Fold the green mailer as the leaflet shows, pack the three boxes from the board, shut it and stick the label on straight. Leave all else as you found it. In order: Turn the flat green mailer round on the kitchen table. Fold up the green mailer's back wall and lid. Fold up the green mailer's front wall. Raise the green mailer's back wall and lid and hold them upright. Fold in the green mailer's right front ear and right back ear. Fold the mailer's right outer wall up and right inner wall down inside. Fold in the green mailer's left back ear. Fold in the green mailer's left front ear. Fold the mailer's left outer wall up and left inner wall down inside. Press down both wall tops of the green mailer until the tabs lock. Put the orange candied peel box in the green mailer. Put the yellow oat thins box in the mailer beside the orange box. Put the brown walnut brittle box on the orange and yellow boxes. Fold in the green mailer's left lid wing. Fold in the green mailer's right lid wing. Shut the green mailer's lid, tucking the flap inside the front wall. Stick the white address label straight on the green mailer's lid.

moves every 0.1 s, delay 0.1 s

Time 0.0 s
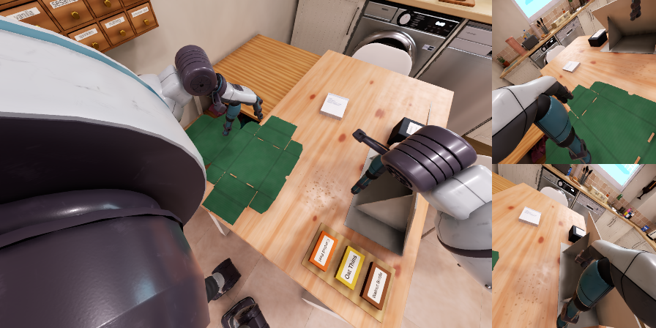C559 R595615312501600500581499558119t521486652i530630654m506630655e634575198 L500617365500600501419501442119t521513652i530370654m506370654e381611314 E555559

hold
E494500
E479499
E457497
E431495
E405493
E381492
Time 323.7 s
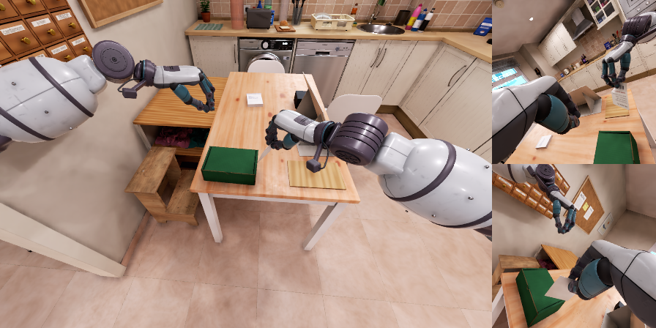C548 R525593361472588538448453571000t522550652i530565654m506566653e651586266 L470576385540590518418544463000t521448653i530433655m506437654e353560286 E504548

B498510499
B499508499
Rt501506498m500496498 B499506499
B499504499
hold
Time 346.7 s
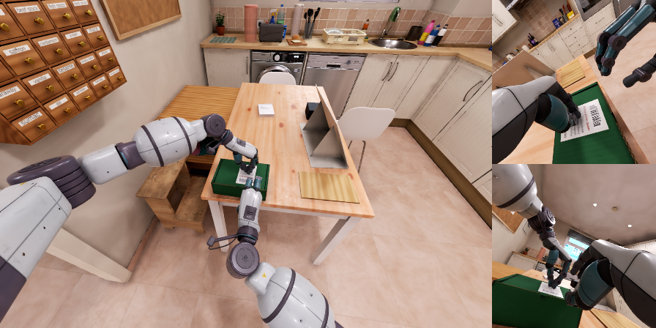C545 R509635352504552585524417550040t521528653i530588655m506588654e595649224 L502645387507600500400507498000t520444651i531435654m506437654e390583316 E507545

R530488492498490496500e555476495 L495504486
R535488496497489496500e561469498 L494504484
R538488498497488496500e563463498 L494504483
R539487498497488496500e563458497 L494504482
R539486499497489496500e561453497 L495504482
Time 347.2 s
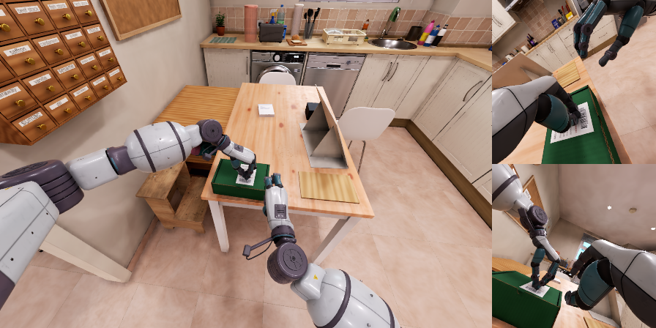C545 R527629349491557582506418558040t521528653i530588655m506588654e628632222 L500645380507600501400507498000t520443651i531435654m506437654e384583312 E507545

R536488501498489496500e555451498 L498504485
R534490503498489496500 L503504490
R531490505497490496500 L508504494
R529491507497491496500 L512504495
R529491508498491497500 L514504497
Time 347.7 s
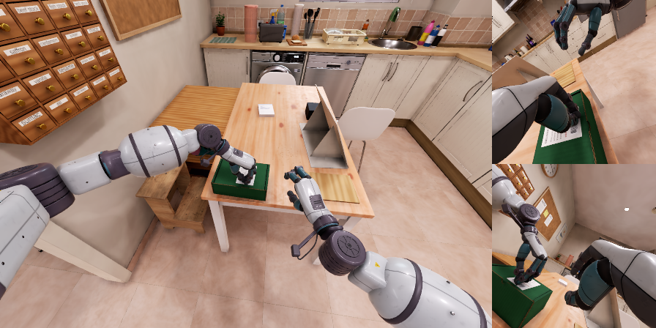C545 R545622350480562576488421561040t521528653i530588655m506588654e652607221 L501645374506600500400506498000t520444651i531435654m506437654e383583311 E507545

R527492507498492497500 L514504498
R516495505499495498500 L509504498
R506499502 Lm501508497
Lt503485494i498512495m500507497
Lt503490496i498509496m500505498
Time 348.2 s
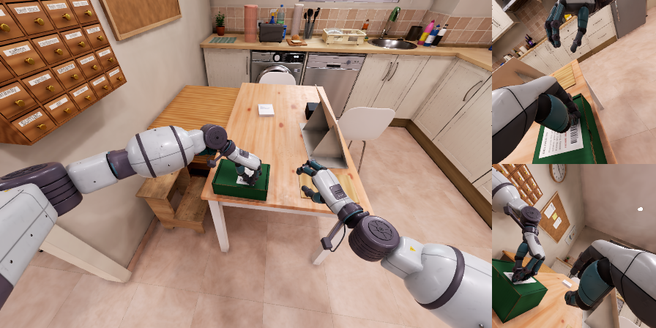C545 R554620352475564573479423561040t521528653i529588655m506588654e658597220 L505645373506600500400506498000t520444651i531435654m506438654e385584312 E507545

Lt502494498i498506498m500503499
Lt502499500i499503499m501502500
L502504504
L507503511
L509503519500499500500e515500510
